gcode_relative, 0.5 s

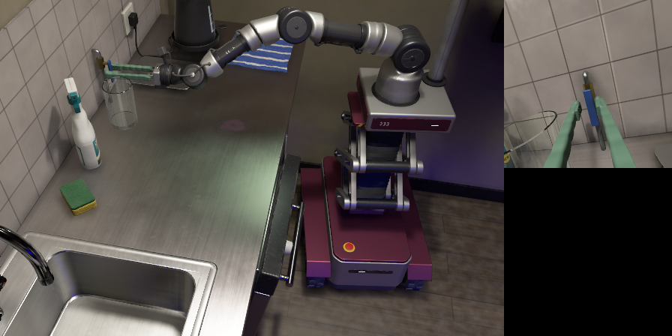R 174 -943 1039, -7 -100 0, -100 7 -3, 27. Camera 1503 -502 1940, -71 0 -70, -2 100 2

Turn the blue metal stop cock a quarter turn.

G91 G1 X-6.0 Y-0.2 Z1.3 A0.0 B-0.4 C0.1 S25.8
